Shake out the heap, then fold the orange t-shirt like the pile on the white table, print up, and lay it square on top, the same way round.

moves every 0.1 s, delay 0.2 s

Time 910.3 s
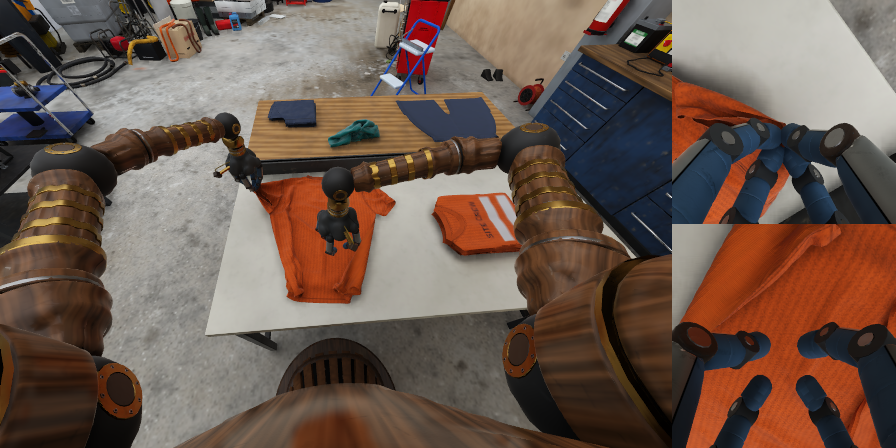C555 R498668342500600500409500542040t500470679i529500679m500530679r470500679e600576347 L409676421500600500401500489000t500509679i512496679m499489682r487496680e376572326 E495555

R475504469500507501500e470511507
R475505468500506500500
R474506468500506500500
R474507468500507500500
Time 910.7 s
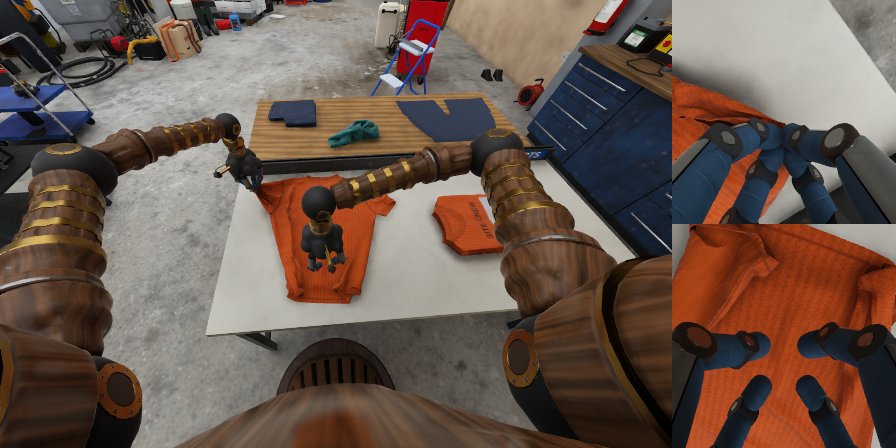C555 R487670328500600500414500551040t500470679i529500679m500530679r470500679e586581350 L409676421500600500401500489000t500509679i512496679m499489682r487496680e376572326 E495555

R474508467499507501500
R473509468500506501500e465517501
R476509470500506500500e465514500
R485505481500504500500
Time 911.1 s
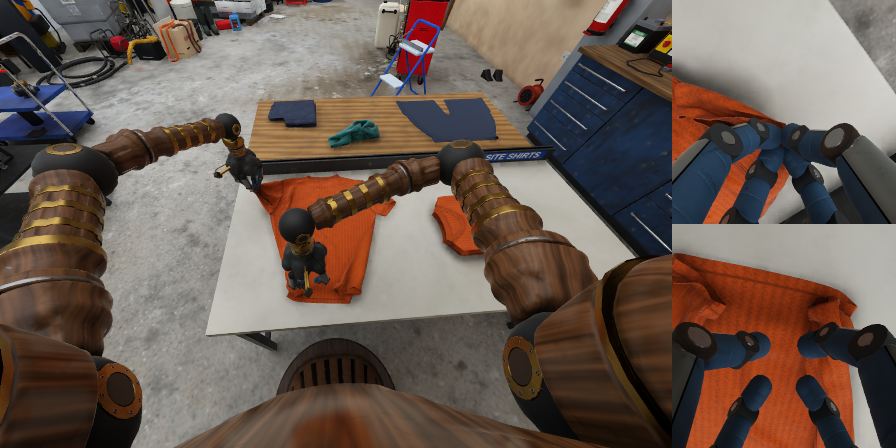C555 R475674315500600500420500560040t500470679i529500679m500530679r470500679e570589352 L409676421500600500401500489000t500509679i512496679m499489682r487496680e376572326 E495555

R496501493
hold
hold
hold
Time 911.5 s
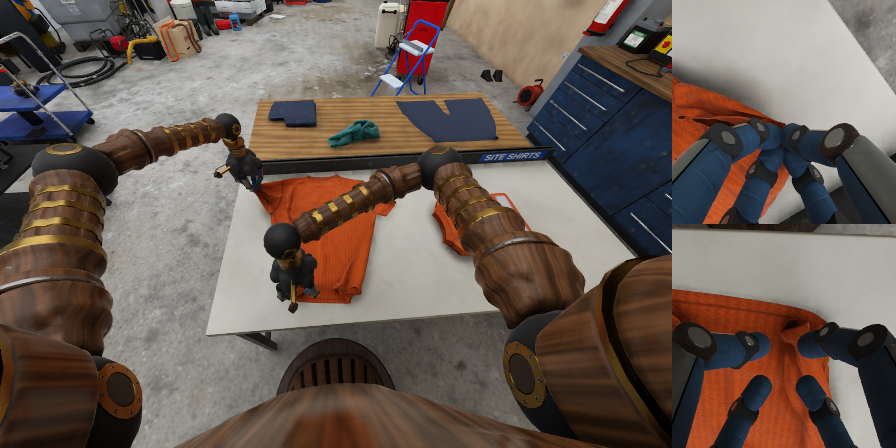C555 R471676310501600500422500563040t500470679i529500679m500530679r470500679e564592352 L410676421500600500401500489000t500509679i512496679m499489682r487496680e377572327 E495555

hold
hold
hold
hold
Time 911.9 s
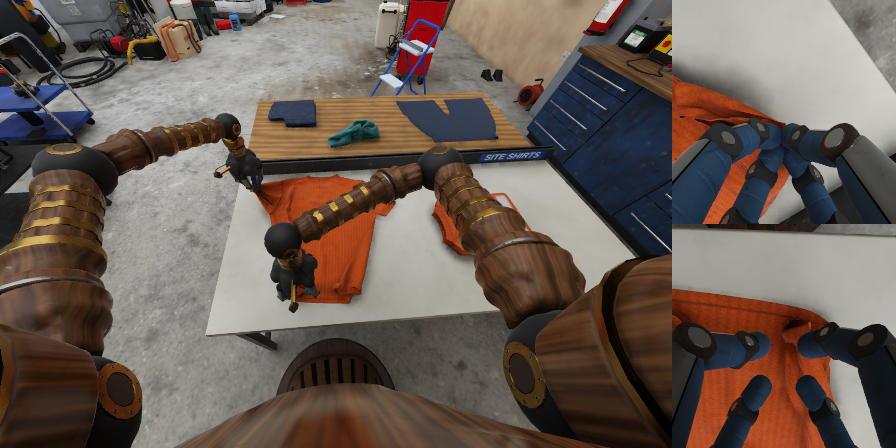C555 R471676310500600500422500563040t500470679i529500679m500530679r470500679e564592351 L409676421500600500401500489000t500509679i512496679m499489682r487496680e376572326 E495555

hold
R496505496
R491510493
R491513492
R493513493
